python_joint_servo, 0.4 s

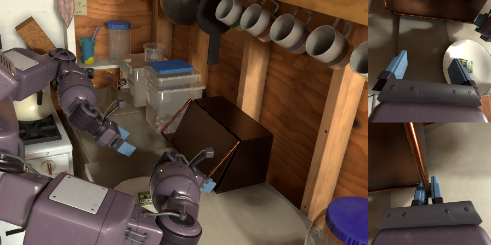R joints 71 44 -72 102 17 -73 -94, 706 -91 51, 82 -1 -58, -2 -100 0, 11. L joints 78 65 -80 142 23 -82 -84, 515 139 119, 78 -11 -62, -14 -99 0, 92. Torso joints 232. Camera 139 -961 778, 42 79 -44, 89 -44 6
right.servo_j([1.239, 0.763, -1.251, 1.779, 0.301, -1.266, -1.649])
right.gripper.move(0.011)
left.servo_j([1.356, 1.127, -1.403, 2.487, 0.402, -1.437, -1.466])
left.gripper.move(0.092)
torso.move(0.232)

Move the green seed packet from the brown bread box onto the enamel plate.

right.servo_j([1.238, 0.755, -1.257, 1.765, 0.292, -1.269, -1.647])
right.gripper.move(0.009)
left.servo_j([1.357, 1.127, -1.403, 2.486, 0.403, -1.437, -1.466])
